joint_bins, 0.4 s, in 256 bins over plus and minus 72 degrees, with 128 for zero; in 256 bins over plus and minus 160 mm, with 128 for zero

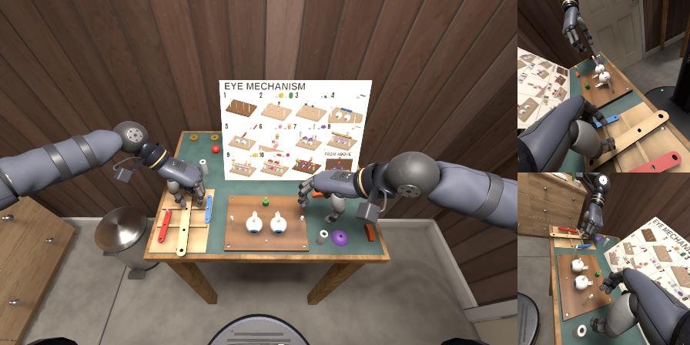R joints 55 65 -71 132 66 -51 22, 392 -136 988, -10 11 -99, 68 74 2, 51, tips 15 14 124, 23 79 125, 7 80 125, -10 40 66, -22 39 58. L joints 66 52 -85 93 114 -65 -58, 449 185 921, -22 1 -98, 1 100 0, 14, tips 15 -26 125, 15 -65 126, 6 -44 74, -10 -40 66, -21 -39 60. Torso joints 768. Base. Head 0 52. Camera 125 0 1472, 61 0 -79, 0 -100 0

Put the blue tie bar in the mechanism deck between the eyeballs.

132 152 134 127 162 130 81 135 128 128 128 128 128 128 128 128 128 128 128 128 128 128 129 128 128 128 128 128 128 128 28 128 126 128 128 126 128 128 128 128 128 128 128 128 127 128 128 128 128 128 128 128
